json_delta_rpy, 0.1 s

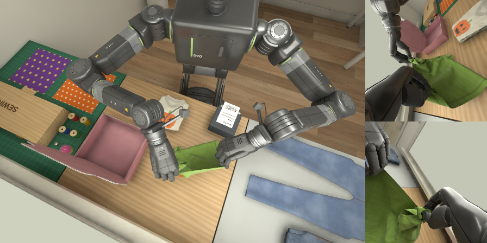R 566 -49 192, 23 13 -97, 83 49 26, 0, tips 14 47 121, 17 60 126, 3 58 125, -13 51 122, -28 54 109. L 488 127 174, 34 1 -94, -23 97 -7, 0, tips 17 -49 120, 20 -60 125, 4 -54 124, -13 -55 123, -28 -54 110. Base. Camera 613 -1 779, -36 -8 -93, -19 98 -1

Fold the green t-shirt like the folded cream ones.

{"right": {"position": {"x": 5.7, "y": 1.9, "z": -2.6}, "rotation": {"roll": 0.0, "pitch": -0.2, "yaw": -0.3}}, "left": {"position": {"x": 9.0, "y": 3.9, "z": -1.6}, "rotation": {"roll": -0.4, "pitch": 1.4, "yaw": 2.1}, "ring": {"ring_x": 0.4, "ring_y": 2.0, "ring_z": -1.0}}}
